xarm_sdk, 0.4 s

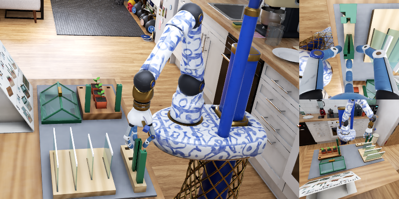R 346 265 1025, -1 0 -100, 87 -50 0, 42, tips 0 -29 146, 25 14 147, -25 14 146. Base. Camera 709 1489 1873, -27 -85 -46, -96 24 12
arm.set_servo_cartesian([345.7, 265.0, 1024.8, -179.8, 0.4, 60.3])
arm.set_gripper_position(250)
arm.move_thumb(0.0, -29.2, 146.3)
arm.move_index(25.1, 14.3, 146.6)
arm.move_middle(-24.9, 14.5, 146.3)
base.move(0.0, 0.0, 0.0)

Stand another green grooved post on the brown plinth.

arm.set_servo_cartesian([345.8, 264.5, 995.8, -180.0, -0.1, 60.8])
arm.set_gripper_position(207)
arm.move_thumb(0.0, -25.0, 145.3)
arm.move_index(20.2, 12.0, 145.6)
arm.move_middle(-20.8, 12.2, 145.3)
